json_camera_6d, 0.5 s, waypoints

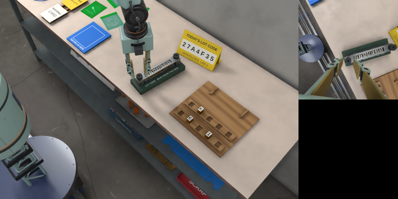R -44 -121 1368, 2 57 82, 98 -16 8, 45. Base. Camera 1986, -3 -57 -82
{"arm": {"position": [-0.044, -0.121, 1.368], "rotation": [-0.175, -0.808, 0.562, 0.984, -0.158, 0.080], "gripper": 0.045}, "base": [0.000, 0.000, 0.000]}

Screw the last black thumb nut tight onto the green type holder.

{"arm": {"position": [-0.069, -0.160, 1.301], "rotation": [-0.200, -0.862, 0.467, 0.979, -0.152, 0.137], "gripper": 0.045}, "base": [0.000, 0.000, 0.000]}
